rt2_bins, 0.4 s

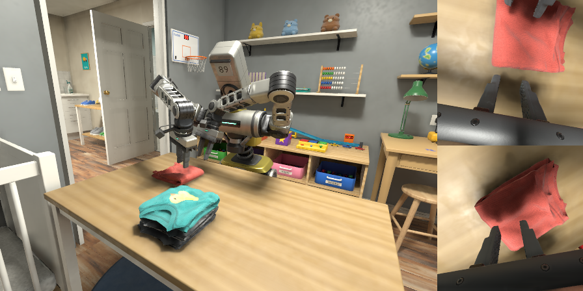R 411 -30 859, -15 -17 -97, -27 -94 21, 32. L 293 -23 858, 26 -18 -95, -11 -98 15, 32. Base. Camera 1018 499 1143, -82 -50 -26, -53 85 2

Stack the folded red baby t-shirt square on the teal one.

0 128 128 128 128 128 128 182 128 128 128 128 128 128 181 158 129 138
